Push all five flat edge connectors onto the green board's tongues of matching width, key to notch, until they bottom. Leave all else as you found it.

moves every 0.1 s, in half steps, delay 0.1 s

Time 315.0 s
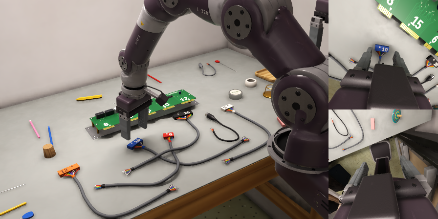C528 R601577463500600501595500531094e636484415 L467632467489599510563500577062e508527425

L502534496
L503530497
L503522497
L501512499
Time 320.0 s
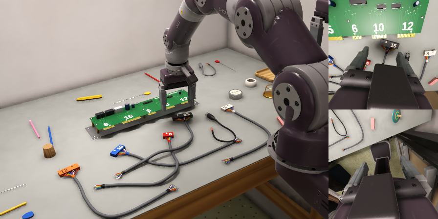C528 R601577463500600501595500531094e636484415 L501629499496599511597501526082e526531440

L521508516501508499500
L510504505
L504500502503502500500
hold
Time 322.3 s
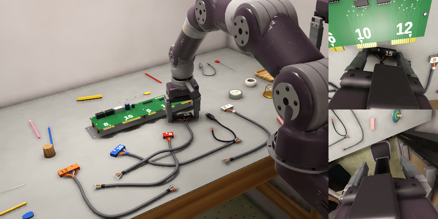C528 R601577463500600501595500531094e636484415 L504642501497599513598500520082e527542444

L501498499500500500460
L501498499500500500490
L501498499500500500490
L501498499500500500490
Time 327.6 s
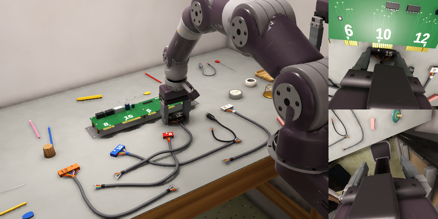C528 R601577463500600501595500531094e636484415 L498642499494599513591500541067e524542443

L501502499500500500490
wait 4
L503494497
L503484494
L500470492
L496462484500498500500
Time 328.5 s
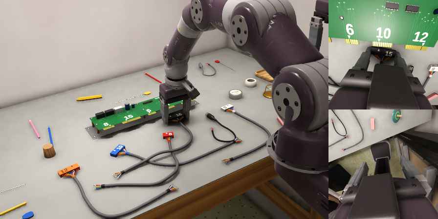C528 R601577463500600501595500531094e636484415 L498640499494599513591500541067e524541442

L480468478
L460480471500496500500
L439490466500494500500
L425496460499494501500
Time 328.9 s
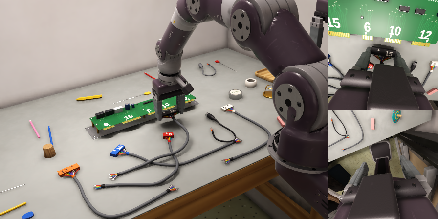C528 R601577463500600501595500531094e636484415 L491634494494599513590500543067e522535439

L421498459499494501500
L422500460500494500500
L433500466500494500500
L447498472
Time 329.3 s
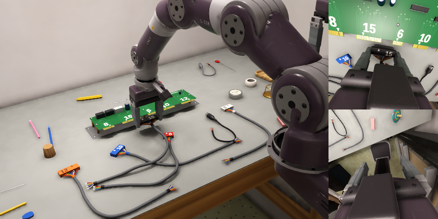C528 R601577463500600501595500531094e636484415 L474635485494599513588499547067e512536434

L465498486500498503500
L480498496
L492496500
hold
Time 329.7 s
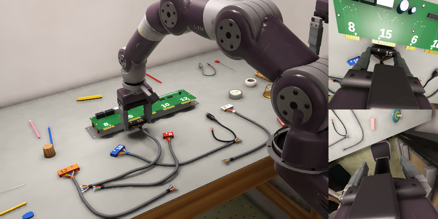C528 R601577463500600501595500531094e636484415 L467635483493599512587500548067e508538432

hold
hold
hold
hold
L498498504
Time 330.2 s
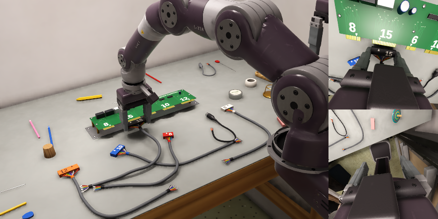C528 R601577463500600501595500531094e636484415 L467635483493599512587500548067e508538432

L494498508
L494496508
L495498510
L495496513503496500500
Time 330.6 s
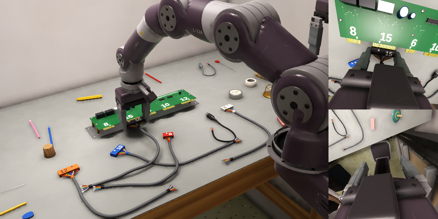C528 R601577463500600501595500531094e636484415 L465635484493599512587500549067e507540433

L495498515503492500500
L494498517504492502500
L494498517504494502500
L494496517503502503500
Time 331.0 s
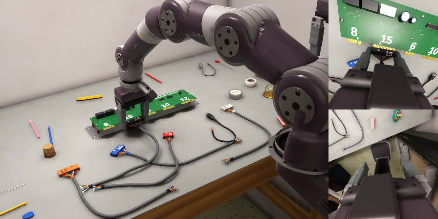C528 R601577462500600501595500531094e636484415 L465634485493599512585500553067e507543433

L492496515504512504500
L492498518506516503500
L494496517506512503500
L494496517506496503500
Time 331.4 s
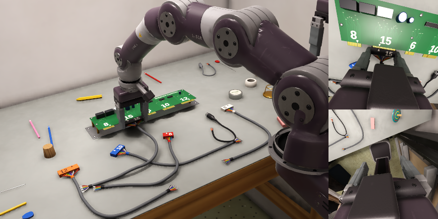C528 R601577462500600501595500531094e636484415 L464634486494599512588500547067e506544434

L496496517506486503500
L495496515506498503500
L495496515504510502500
L495496515504504502500
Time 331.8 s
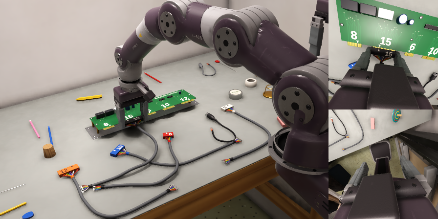C528 R601577462500600501595500531094e636484415 L464634486493599512587500549067e507544434

L495496515506494503500
hold
L495496515506500503500
hold
hold
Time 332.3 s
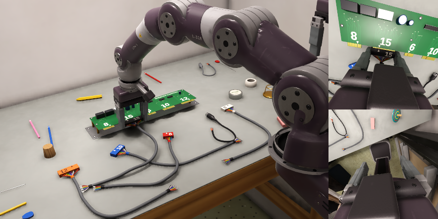C528 R601577462500600501595500531094e636484415 L464635487493599513587500549067e506544434

L501496504501502501500
L506498495500502500500
L507498493
L507498493
hold
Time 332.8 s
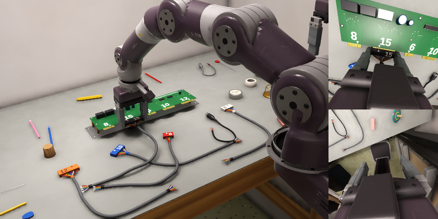C528 R601577463500600501595500531094e636484415 L464635487493599513587500549067e507542433

hold
L503496497500500500500
hold
hold
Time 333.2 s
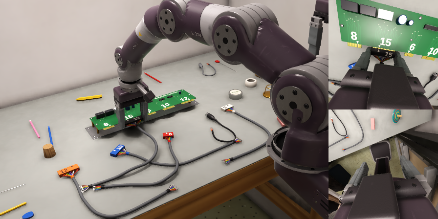C528 R601577463500600501595500531094e636484415 L464635487493599514587500549067e507542433

hold
L501496499
hold
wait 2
L503496497501500501511
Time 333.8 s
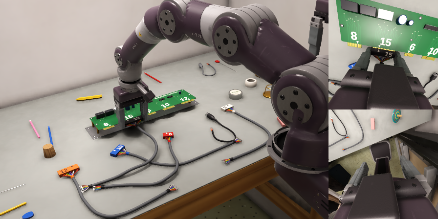C528 R601577463500600501595500531094e636484415 L464635487493599513587500549067e507543433

hold
L503498497500500500500
L501498499
hold
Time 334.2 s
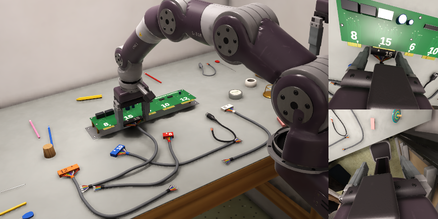C528 R601577463500600501595500531094e636484415 L464635486493599514587500549078e507542433

L503492497
L506482495497500500500
L513470491499504499500
L520460490503510500468
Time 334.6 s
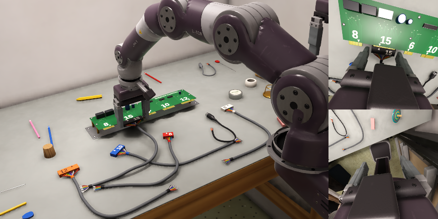C528 R601577463500600501595500531094e636484415 L465632486493599513587500549078e507541433

L535462484508518503500
L556474475514526503500
L569486469517530504500
L572496466515530505500
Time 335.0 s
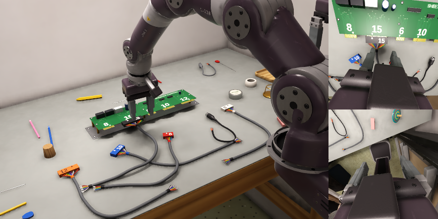C528 R601577463500600501595500531094e636484415 L474626482493597522594499534046e511528429

L572506466514530503500
L564512469513528502500
L548514475510522502500
L532514484507516502500
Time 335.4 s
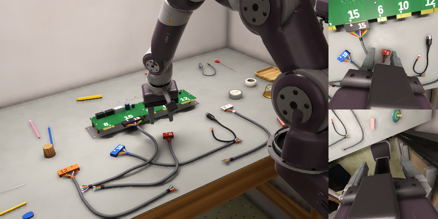C528 R601577463500600501595500531094e636484415 L488628476496594534599500514046e517520423

L519508491504508502500
L507502496
hold
hold
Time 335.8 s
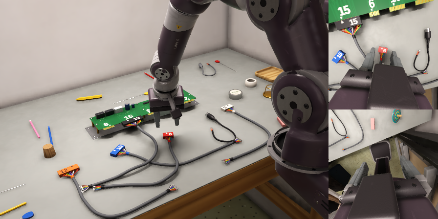C528 R601577463500600501595500531094e636484415 L491630474496593536600501508046e519521420

hold
L501504499
L503512500
L503524500501502499500
L503534500
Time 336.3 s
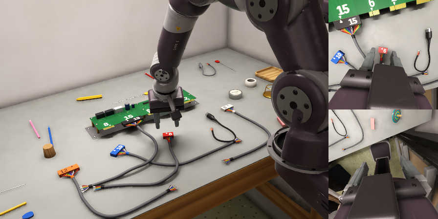C528 R601577463500600501595500531094e636484415 L491631474497593536600500508046e519522421

L501534501
L501528501500500500500
L503522497
L501514499
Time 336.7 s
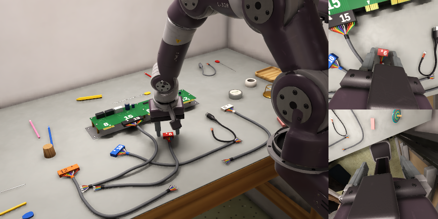C528 R601577463500600501595500531094e636484415 L491639475498593536600499507046e518529422

hold
L501500499
hold
L501498499500500500460
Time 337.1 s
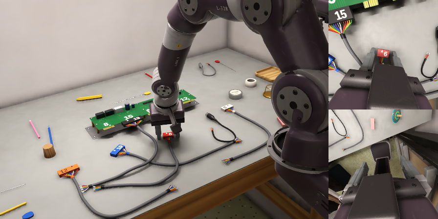C528 R601577463500600501595500531094e636484415 L491641475498593536600499507046e517531423

L501498499500500500460
L501498499500500500466
hold
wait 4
L501490499
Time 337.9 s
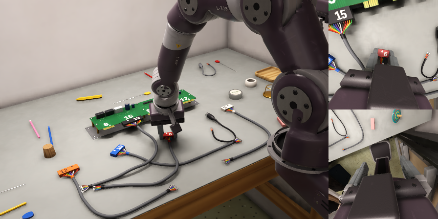C528 R601577463500600501595500531094e636484415 L491641475498593536600499507031e517531423

L501480499500498500500
L500470503500492500500
L497464508500486500500
L492470524500478500500
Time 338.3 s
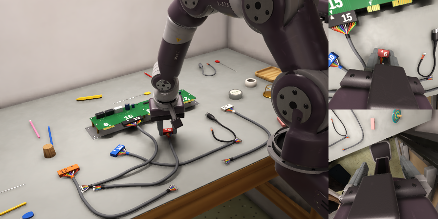C528 R601577463500600501595500531094e636484415 L491636476496593536599499512031e518528422

L486482538500472500500
L481494545500468500500
L483498546501468501500
L481498545501470501500
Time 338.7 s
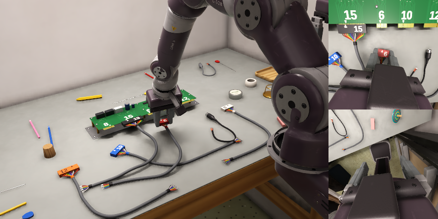C528 R601577463500600501595500531094e636484415 L487634484489593534594499533031e518525428

L481498542500472500500
L485498531500482500500
L491496519501494501500
L497496508
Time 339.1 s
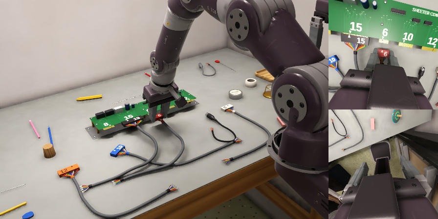C528 R601577463500600501595500531094e636484415 L483634492484594532588499547031e517528435

hold
hold
hold
hold
L496498501
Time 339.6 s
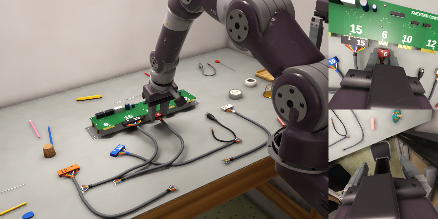C528 R601577463500600501595500531094e636484415 L483634493483593532588499548031e518528435

L490498504
L491498505
L497496506
L498498507500498500500
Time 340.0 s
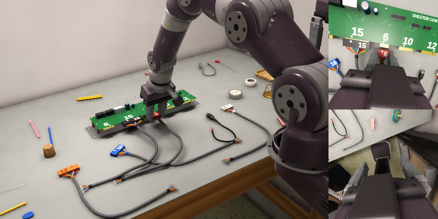C528 R601577463500600501595500531094e636484415 L481634494484593532588499548031e517529435

L497498508
L494496511
L492496515503500500500
L492496518504500502500
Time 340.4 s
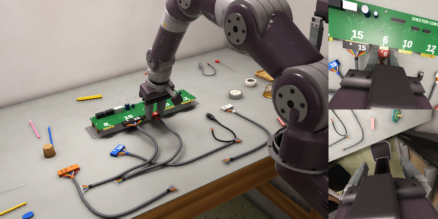C528 R601577462500600501595500531094e636484415 L480634495484594531588499548031e516531436

L489496521506500503500
L491496519
hold
hold
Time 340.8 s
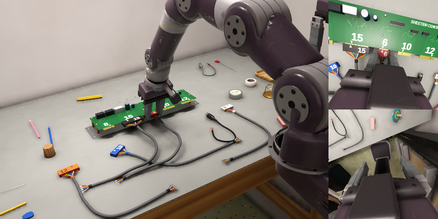C528 R601577462500600501595500531094e636484415 L480634496484594531588499548031e516532437

L500496503503500503500
L503496494501500501500
L503496492
hold
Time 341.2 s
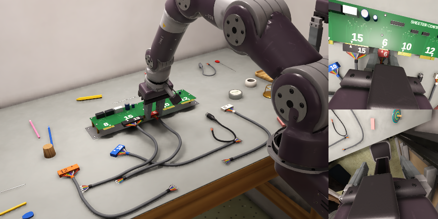C528 R601577463500600501595500531094e636484415 L480634496483593532588499548031e516531436

hold
L505498493500500500511
hold
hold
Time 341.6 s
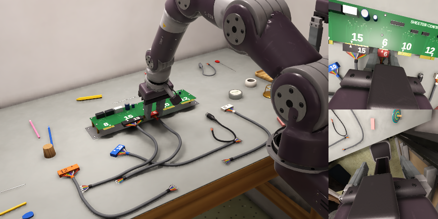C528 R601577463500600501595500531094e636484415 L480634496483593532588499548042e516531436

L501496499
L501496501
L501488499
L500478497
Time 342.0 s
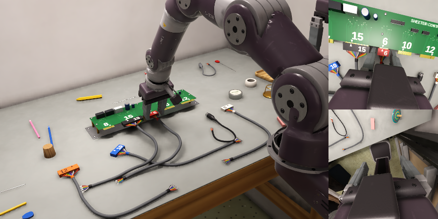C528 R601577463500600501595500531094e636484415 L480633496483593532588499548042e516531436

L493466487499494499500
L484460474499488499520
L468470453496478498500
L455484433496470498500
